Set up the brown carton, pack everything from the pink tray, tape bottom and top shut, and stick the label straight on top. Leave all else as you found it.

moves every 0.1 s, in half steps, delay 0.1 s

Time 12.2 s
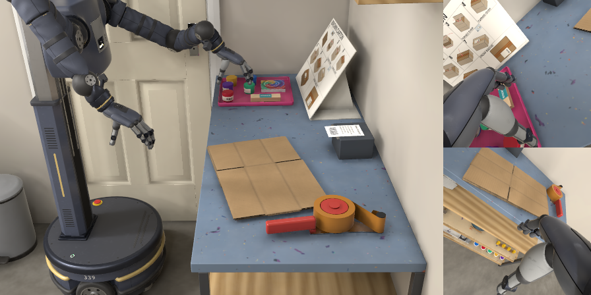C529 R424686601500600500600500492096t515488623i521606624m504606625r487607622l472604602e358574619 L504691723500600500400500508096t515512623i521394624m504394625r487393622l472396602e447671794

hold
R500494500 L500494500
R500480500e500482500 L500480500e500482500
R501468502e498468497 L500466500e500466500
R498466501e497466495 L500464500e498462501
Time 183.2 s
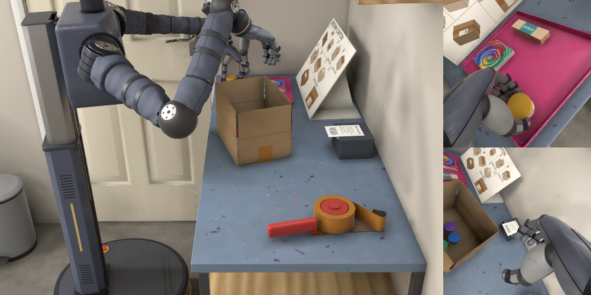C529 R518632608507600505579491561060t515509625i521584625m504584625r488585621l473587609e466639540 L504712788479597486410487541043t515484624i521425626m504427625r488428622l472429609e419649785

Lt501477496i500511498m500502499
Lt501477495i499512497m500505498
L500492500i499514497m500508498r500502500l500502500
L500480500
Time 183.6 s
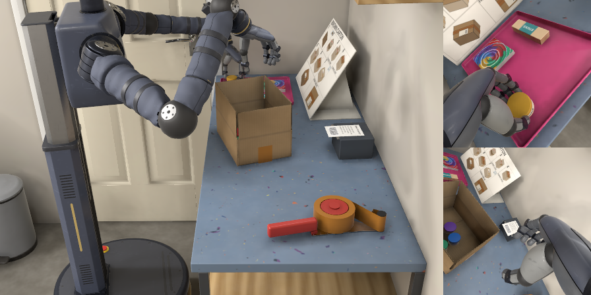C529 R518632608507600505579491561060t515509625i521584625m504584625r488585621l473587609e466639540 L504712788479597486410487541039t515480624i521426626m504426625r488431622l472429609e419649785

L504458484511500506500m501508498
L507436458530504517500
L509422429537504522500
L513420407529502519500
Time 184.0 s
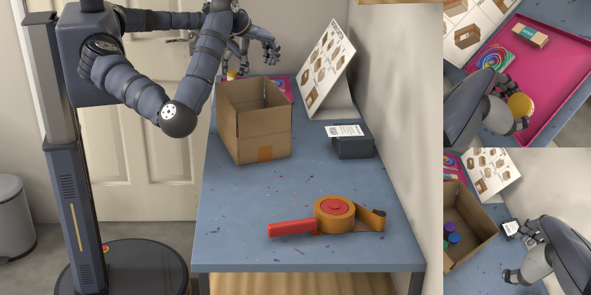C529 R518631608507600505579491561060t515509625i521584625m504584625r488585621l473587609e466639540 L504704784473596496412477541039t515480624i521426626m504427625r488433622l472431609e420645786

L514428392517500513500
L515436386508500507500
L513442385502498505500e546490481
L511444383e549490478
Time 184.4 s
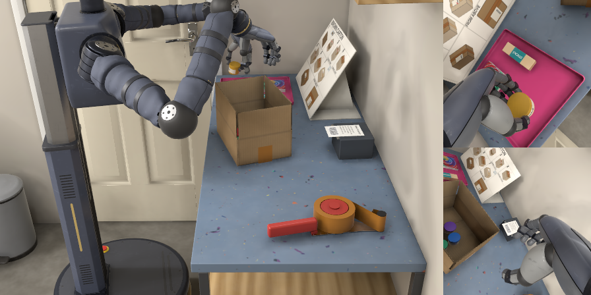C529 R518632608507600505579491561060t515509625i521584625m504584625r488585621l473587609e466639540 L507688763464593510415463537039t515480624i521426626m504427625r488433622l472431609e428642784

L512446381496498500500e550494474
L513450379492496499500e550500469
L512452381490496498500e551498466
L510454380489496496500e553496462
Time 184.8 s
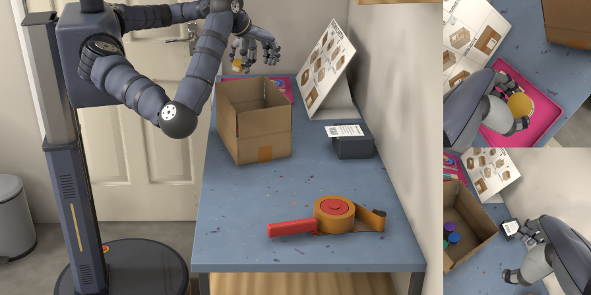C529 R518632608507600505579491561060t515509625i521584625m504584625r488585621l473587609e466639540 L510677737463593507414463536039t515480624i521426626m504427625r488433622l472431609e439641779

L510456380489496496500e551498459
L511458378487496495500e553498454
L511460378487496495500e553498449
L511464378488496493500e549498448
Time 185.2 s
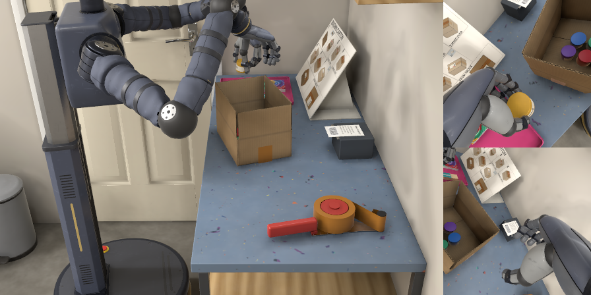C529 R518632608507600505579491561060t515509625i521584625m504584625r488585621l473587609e466639540 L513667711466594498412469536039t515480624i521426626m504427625r488433622l472431609e451640770

L511466378486496493500e549496442
L509468378484494492500
L509470378486494493500
L508472375486496493500
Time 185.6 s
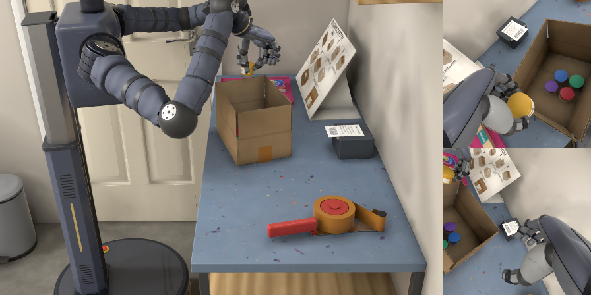C529 R518632608507600505579491561060t515509625i521584625m504584625r488585621l473587609e466639540 L516660684471595488409477535039t515480624i521426626m504427625r488433622l472431609e462639757

L510478376486496493500
L510484376488496491500
L507492383491496490500
L505500395495496492500
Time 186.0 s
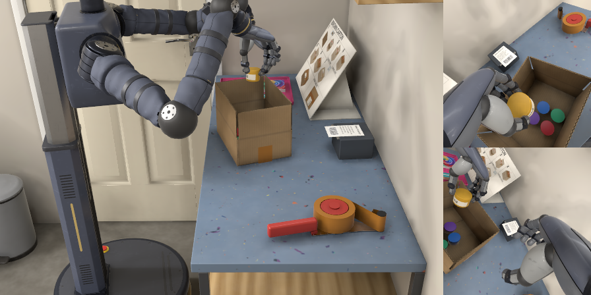C529 R518632608507600505579491561060t515509625i521584625m504584625r488585621l473587609e466639540 L520655654478595477407486534039t515480624i521426626m504427625r488433622l472431609e473639736

L505514417504498495500e519490432
L504528437515502499500e516480440
L501530462515502499500e511486453
L502516484509500499500
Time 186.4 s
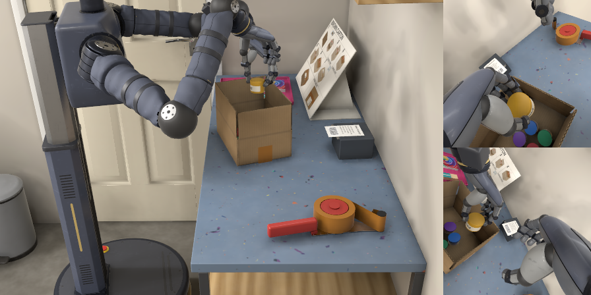C529 R518632608507600505579491561060t515509625i521584625m504584625r488585621l473587609e466639540 L521659637480596483407486533039t515480624i521426626m504427625r488433622l472431609e476636723

hold
hold
hold
hold
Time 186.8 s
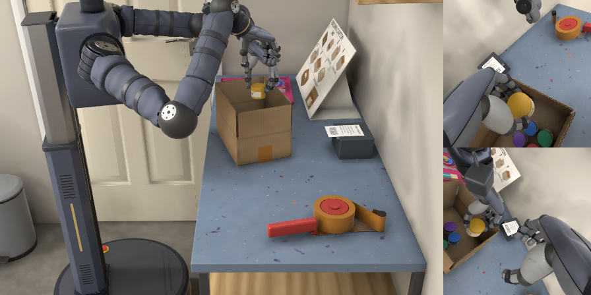C529 R518632608507600505579491561060t515509625i521584625m504584625r488585621l473587609e466639540 L521660636480597485407486533039t515480624i521426626m504427625r488433622l472431609e476636722

L500542500
L500584500
L497604501
L499602502
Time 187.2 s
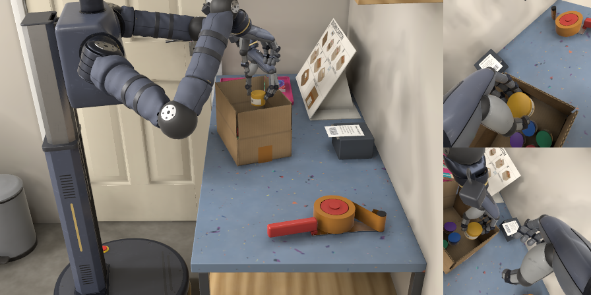C529 R518632608507600505579491561060t515509625i521584625m504584625r488585621l473587609e466639540 L521672636480597485407486533039t515480624i521426626m504427625r488433622l472431609e474644723

L499602502
L498600499
L498598499e482544502
L499594502e485538501
